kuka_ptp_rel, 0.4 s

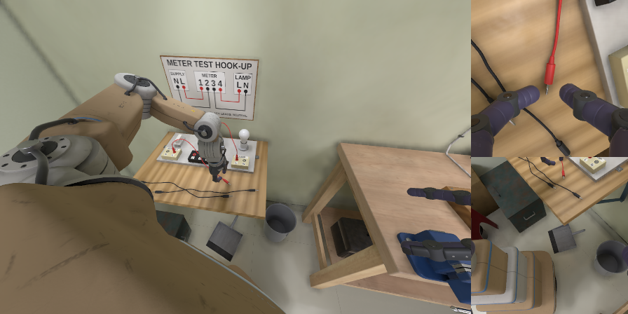R joints 120 47 -103 113 -38 36 -171, 355 -91 399, -6 73 -68, 98 -7 -16, 126, tips 0 -74 146, 0 74 147. L joints 87 58 -115 114 -62 -30 -25, 365 395 84, 26 14 -96, 94 20 28, 17, tips 0 17 146, 0 -16 147. Torso joints 597. Base. Camera 77 54 648, 52 47 -71, 67 -75 0

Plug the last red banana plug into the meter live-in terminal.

R: PTP_REL {A1 -0.03, A2 -0.04, A3 -0.03, A4 -0.11, A5 0.00, A6 0.05, A7 -0.06}
L: PTP_REL {A1 -2.81, A2 2.48, A3 -0.30, A4 -2.26, A5 8.28, A6 0.36, A7 -14.57}
L: GRIP(16.7)
